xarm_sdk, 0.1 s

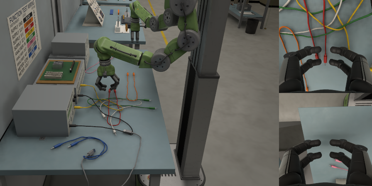R 250 -545 94, 0 0 -100, -1 100 0, 20, tips 18 -18 131, 18 18 130, -18 18 130, -18 -18 130. L 416 89 38, -11 1 -99, 99 -3 -11, 20, tips 19 18 131, 18 -18 130, -18 -18 130, -18 18 130. Base. Camera 354 1445 781, -7 -87 -49, -100 5 5
right.set_servo_cartesian([250.5, -545.2, 93.5, 180.0, -0.2, -179.5])
right.set_gripper_position(134)
right.move_thumb(18.4, -18.0, 130.7)
right.move_index(18.4, 17.9, 130.2)
right.move_middle(-18.4, 17.9, 130.2)
right.move_ring(-18.4, -17.9, 130.3)
left.set_servo_cartesian([416.1, 88.8, 38.5, -173.8, -0.5, 88.0])
left.set_gripper_position(134)
left.move_thumb(18.6, 18.2, 130.6)
left.move_index(18.4, -17.7, 130.3)
left.move_middle(-18.4, -17.7, 130.3)
left.move_ring(-18.4, 17.7, 130.4)
base.move(0.0, 0.0, 0.0)

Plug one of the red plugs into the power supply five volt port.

right.set_servo_cartesian([250.2, -545.1, 93.6, 180.0, -0.2, -179.5])
right.set_gripper_position(138)
right.move_thumb(18.4, -17.9, 130.7)
right.move_index(18.4, 18.1, 129.8)
right.move_middle(-18.4, 18.1, 129.8)
right.move_ring(-18.4, -18.2, 129.8)
left.set_servo_cartesian([415.7, 86.4, 27.7, -174.0, 0.0, 88.1])
left.set_gripper_position(136)
left.move_thumb(18.5, 18.3, 130.6)
left.move_middle(-18.4, -17.8, 130.3)
left.move_ring(-18.4, 18.2, 130.4)
